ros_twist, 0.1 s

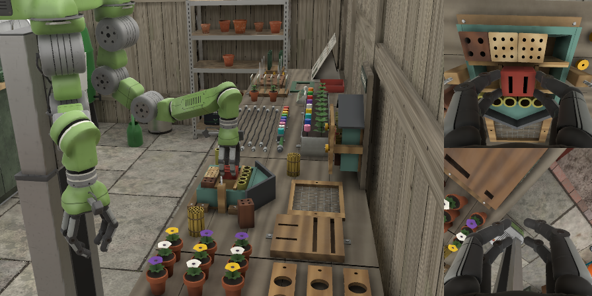R 293 -573 208, 1 1 -100, -71 -70 -1, 20, tips 19 -18 147, 18 18 147, -18 18 146, -18 -18 147. L 472 115 107, 1 -1 -100, 1 100 -1, 54, tips 18 35 147, 18 -35 147, -18 -35 146, -18 35 146. Base. Camera 753 -1432 771, -18 92 -35, 98 18 -3

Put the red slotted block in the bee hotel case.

right_twist: {linear: {x: 0.000, y: 0.000, z: 0.000}, angular: {x: 0.00, y: 0.00, z: 0.00}}
right_gripper: {position: 0.020}
right_thumb: {thumb_x: 0.000, thumb_y: 0.000, thumb_z: 0.000}
right_index: {index_x: 0.000, index_y: 0.000, index_z: 0.000}
right_middle: {middle_x: 0.000, middle_y: 0.000, middle_z: 0.000}
right_ring: {ring_x: 0.000, ring_y: 0.000, ring_z: 0.000}
left_twist: {linear: {x: 0.002, y: 0.000, z: -0.042}, angular: {x: 0.00, y: 0.00, z: 0.00}}
left_gripper: {position: 0.039}
left_thumb: {thumb_x: 0.000, thumb_y: 0.000, thumb_z: 0.000}
left_index: {index_x: 0.000, index_y: 0.000, index_z: 0.000}
left_middle: {middle_x: 0.000, middle_y: 0.000, middle_z: 0.000}
left_ring: {ring_x: 0.000, ring_y: 0.000, ring_z: 0.000}
cmd_vel: {linear: {x: 0.000, y: 0.000}, angular: {z: 0.00}}
